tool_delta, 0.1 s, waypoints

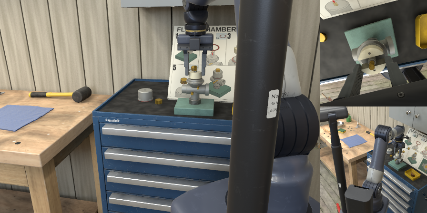R 110 227 959, 1 100 1, 99 0 -17, 42. Base. Camera 366, -1 34 94, 100 2 0

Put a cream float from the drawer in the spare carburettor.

R500500504500500499496 B500500500
